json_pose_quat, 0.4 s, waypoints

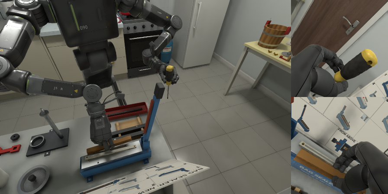R 520 -143 104, 2 0 -100, 97 -25 2, 13, tips 14 33 124, 24 60 125, 6 61 125, -10 42 56, -22 42 51. L 443 218 237, 81 -55 -20, -56 -83 0, 20, tips 15 -29 124, 23 -63 125, 6 -65 125, -10 -43 56, -22 -42 51. Base. Camera 877 -176 659, -63 38 -68, 52 85 -1
{"right": {"position": [0.520, -0.143, 0.104], "rotation": [0.008, 0.790, 0.612, 0.009], "gripper": 0.013, "thumb": [0.014, 0.033, 0.124], "index": [0.024, 0.060, 0.125], "middle": [0.006, 0.061, 0.125], "ring": [-0.010, 0.042, 0.056], "little": [-0.022, 0.042, 0.051]}, "left": {"position": [0.443, 0.218, 0.237], "rotation": [0.186, 0.742, -0.226, 0.603], "gripper": 0.020, "thumb": [0.015, -0.029, 0.124], "index": [0.023, -0.063, 0.125], "middle": [0.006, -0.065, 0.125], "ring": [-0.010, -0.043, 0.056], "little": [-0.022, -0.042, 0.051]}, "base": [0.000, 0.000, 0.000]}

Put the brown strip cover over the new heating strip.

{"right": {"position": [0.543, -0.147, 0.092], "rotation": [0.069, 0.792, 0.604, 0.061], "gripper": 0.000, "thumb": [0.016, 0.043, 0.121], "index": [0.023, 0.054, 0.123], "middle": [0.006, 0.056, 0.123], "ring": [-0.010, 0.042, 0.057]}, "left": {"rotation": [0.188, 0.741, -0.229, 0.602], "gripper": 0.006, "thumb": [0.017, -0.046, 0.119], "index": [0.023, -0.056, 0.123], "middle": [0.006, -0.058, 0.123], "little": [-0.021, -0.042, 0.051]}}
